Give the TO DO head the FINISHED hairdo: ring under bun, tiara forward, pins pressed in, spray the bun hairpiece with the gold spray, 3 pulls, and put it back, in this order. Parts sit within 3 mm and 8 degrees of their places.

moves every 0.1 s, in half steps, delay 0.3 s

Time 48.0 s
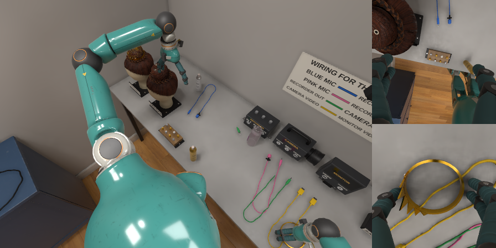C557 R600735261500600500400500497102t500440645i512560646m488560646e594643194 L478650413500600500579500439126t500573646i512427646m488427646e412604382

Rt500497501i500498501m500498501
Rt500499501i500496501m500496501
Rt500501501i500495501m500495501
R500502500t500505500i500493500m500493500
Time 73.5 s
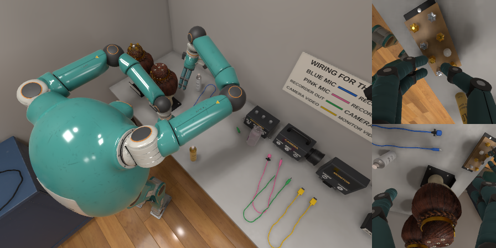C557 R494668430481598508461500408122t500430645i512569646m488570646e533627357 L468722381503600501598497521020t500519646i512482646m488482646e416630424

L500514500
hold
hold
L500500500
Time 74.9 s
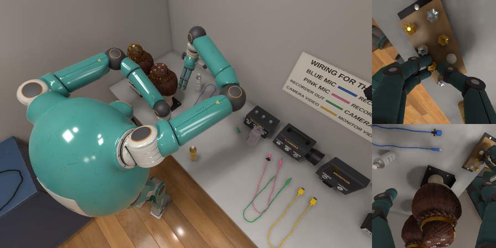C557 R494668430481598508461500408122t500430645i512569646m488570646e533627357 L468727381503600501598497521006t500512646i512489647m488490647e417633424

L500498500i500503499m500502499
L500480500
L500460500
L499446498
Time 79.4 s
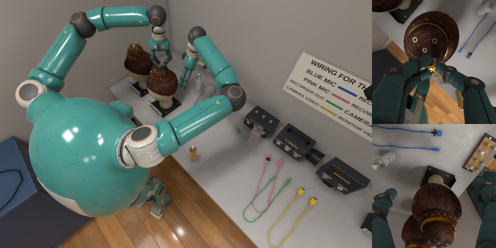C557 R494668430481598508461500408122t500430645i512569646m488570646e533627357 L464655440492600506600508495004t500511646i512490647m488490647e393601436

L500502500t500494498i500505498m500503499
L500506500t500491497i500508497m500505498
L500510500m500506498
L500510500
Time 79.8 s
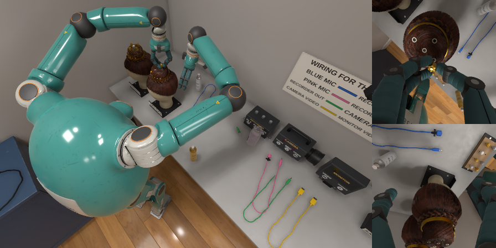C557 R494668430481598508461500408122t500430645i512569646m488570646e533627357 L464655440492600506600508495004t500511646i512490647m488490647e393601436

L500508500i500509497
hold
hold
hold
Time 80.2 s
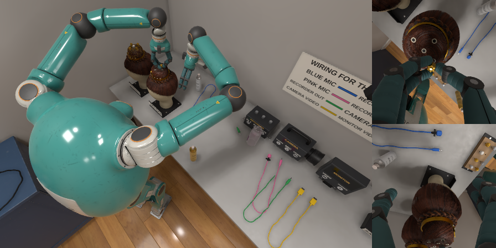C557 R494668430481598508461500408122t500430645i512569646m488570646e533627357 L464657439492600506600508495003t500510646i512490647m488491647e393602436

Lt500494497i500506497m500504498
Lt500498499i500502499m500501499
Lt500501500i500499500m500499500
Lt500502500i500498500m500498500
Lt500503500i500497500m500497500
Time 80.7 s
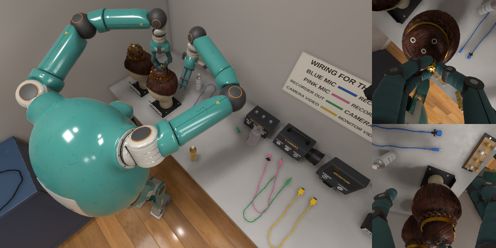C557 R494668430481598508461500408122t500430645i512569646m488570646e533627357 L464657439492600506600508495003t500511646i512490647m488491646e393602436

Lt500504500i500496500m500495500
Lt500507500i500492500m500491500
Li500492500m500491500
Li500494500
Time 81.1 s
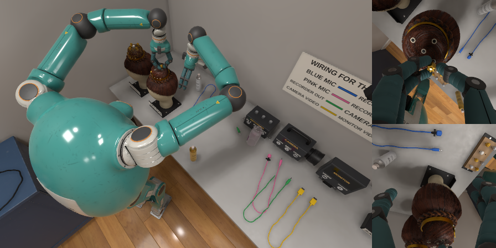C557 R494668430481598508461500408122t500430645i512569646m488570646e533627357 L464657439492600506600508495009t500514646i512487647m488488646e393602436

Li500499500m500498500
Li500502500m500501500
hold
L501496502
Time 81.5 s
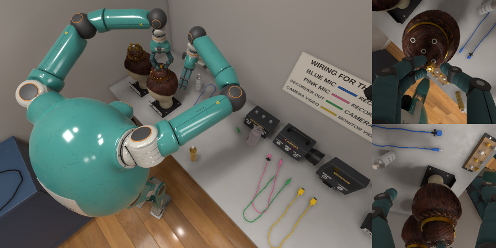C557 R494668430481598508461500408122t500430645i512569646m488570646e533627357 L464657439492600506600508495021t500519646i512481647m488481646e393602436

L498478501494500492500
L498462501488500483500
R498500501 L496470502
hold
L502500499500500500500
hold
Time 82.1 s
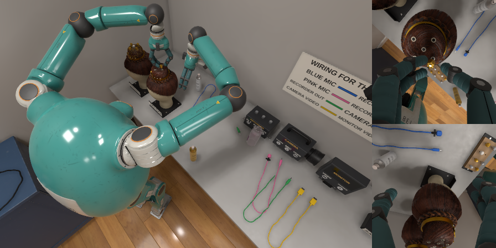C557 R494668430481598508461500408122t500430645i512569646m488570646e533627357 L464652440499600501600501495021t500519646i512482647m488482646e389601437

L498500501
L487500499
L476500500
L470502502
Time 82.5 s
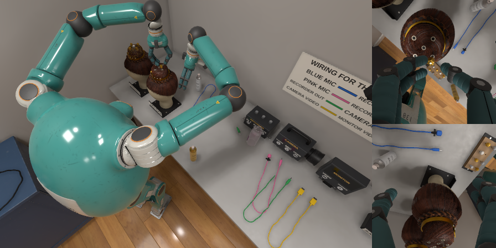C557 R494668430481598508461500408122t500430645i512569646m488570646e533627357 L464652440500600500600500495021t500519646i512482647m488482646e389601438

L470504502
L483508501
L496510500
L503516501
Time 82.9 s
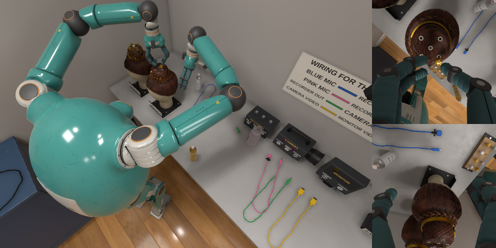C557 R494668430481598508461500408122t500430645i512569646m488570646e533627357 L459652440500600500600500495021t500519646i512482647m488482646e383601440

L503522503
L501526502
L499528503
L499522503
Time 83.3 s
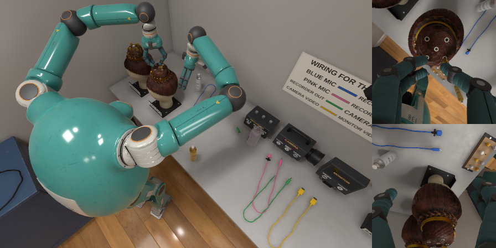C557 R494668430481598508461500408122t500430645i512569646m488570646e533627357 L458654440500600500600500495020t500518645i512482647m488482646e383602440

hold
Lt500502501
L498512501
Lt500503502
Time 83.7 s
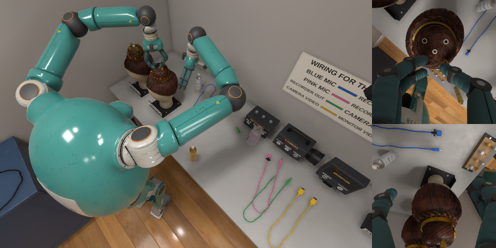C557 R494668430481598508461500408122t500430645i512569646m488570646e533627357 L458656440501600501600499494019t500518645i512482647m488482646e383603441

L498516501499500503500
L498520501
L496520502t500504502
hold
Lt500505503
Lt500505503
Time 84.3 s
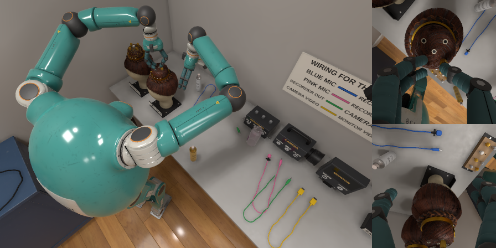C557 R494668430481598508461500408122t500430645i512569646m488570646e533627357 L458656440502600500600498494018t500517644i512482647m488482646e382603441

L496516502
L496498502t500506503
L496480495500498504500
L494470472501490502500
L486474445501480502500t500499499e491468489
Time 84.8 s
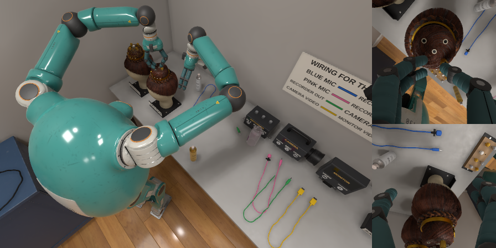C557 R494669430481598508461500408122t500430645i512569646m488570646e533627357 L458656440501600500600499494021t500520646i512482647m488482646e382603441

L480502421501476502500t500497498e488476492
L477528411500476500500t500496498e492488497
L479544411498478501500
L484550411498478501500
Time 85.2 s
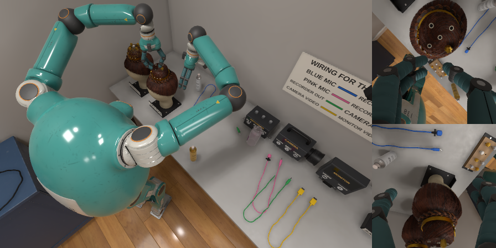C557 R494668430481598508461500408122t500430645i512569646m488570646e533626357 L455652430501600501600499506023t500521647i512482647m488482646e381598439

L495554412498478501500
L508558415498476501500
L528564426498476501500
L544568438498476501500
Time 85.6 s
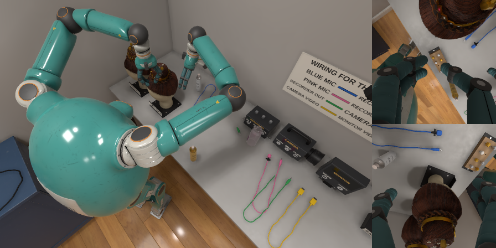C557 R494668430481598508461500408122t500430645i512569646m488570646e533627357 L452662410500600501597499523020t500519646i512482647m488482646e383598439

L554574454500478500500
L555578466500478500500
L547588477499478498500
L534596483499478498500
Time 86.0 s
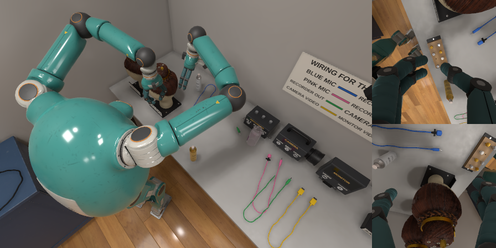C557 R494668430481598508461500408122t500430645i512569646m488570646e533627357 L460677397500600500592500539020t500519645i512482647m488482646e397603434

L522600490499478498500
L513602494500478500500
L507602497500478500500
L504596498499480498500
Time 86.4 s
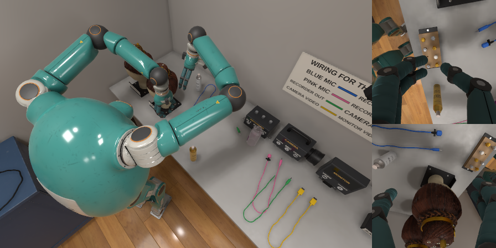C557 R494668430481598508461500408122t500430645i512569646m488570646e533627357 L468697393500600500584500554020t500519645i512482647m488482646e408615430

L500576500499486498500e512540492
L500554500500490500500
L500528500502494499500
hold
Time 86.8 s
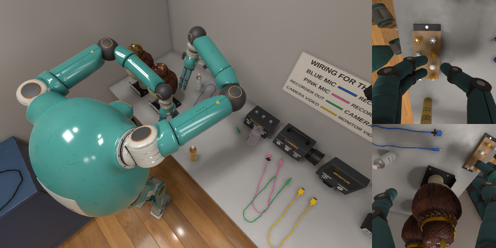C557 R494668430481598508461500408122t500430645i512569646m488570646e533627357 L469717392500600500576500565020t500519645i512482647m488482646e412626429

hold
hold
hold
hold
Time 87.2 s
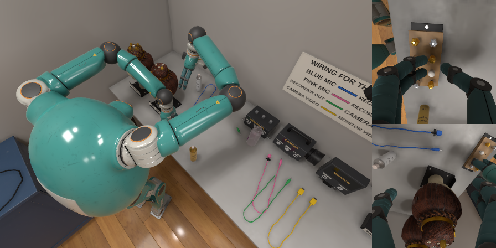C557 R494668430481598508461500408122t500430645i512569646m488570646e533627357 L469720392500600500574500567020t500519645i512482647m488482646e412628428

L497516499501500497500
L495530498502500495500
L497536497
L500530500
L501518502
L500506500499500498500
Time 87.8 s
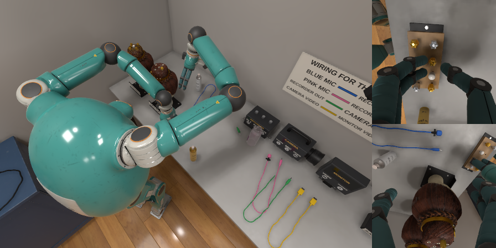C557 R494668430481598508461500408122t500430645i512569646m488570646e533627357 L468724392502600501574497567020t500519645i512482647m488482646e412631428

hold
Li500499500
Lt500496500i500504500m500503500
Lt500495500i500505500m500504500
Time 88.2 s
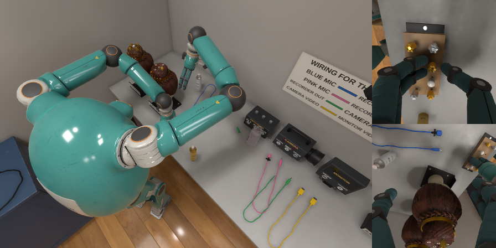C557 R494668430481598508461500408122t500430645i512569646m488570646e533627357 L468727392503600501574497567020t500519645i512483647m488482646e412632428

Lt500495500m500504500
Lt500495500i500505500m500504500
Lt500495500i500505500m500504500
Lt500495500i500505500m500504500
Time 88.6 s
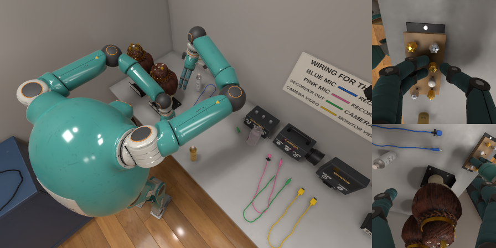C557 R494668430481598508461500408122t500430645i512569646m488570646e533627357 L468727392503600501574497567013t500516645i512486647m488485646e412632428

Lt500500499i500501500m500504500
Lt500501499m500505500
Lt500496499i500503499m500501500
Lt500493498i500504498m500500499
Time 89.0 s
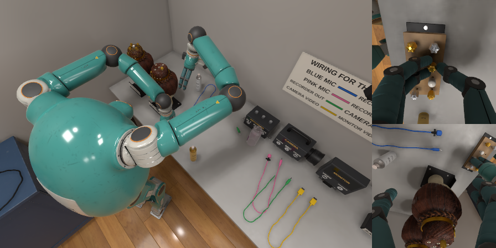C557 R494668430481598508461500408122t500430645i512569646m488570646e533627357 L468727392503600501574497567006t500512646i512490647m488489647e412632428

L500498500
L500480500t500495499m500501499
L499462498m500503499
L497446499500502500500i500504499
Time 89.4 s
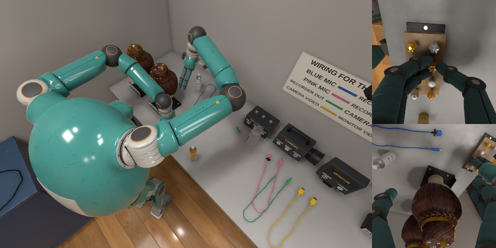C557 R494668430481598508461500408122t500430645i512569646m488570646e533627357 L468727392503600501574497567005t500511646i512490647m488489647e412632428

L498436501501506502500
L500420500501512502500
L500404500500516500500
L498396501500518500500
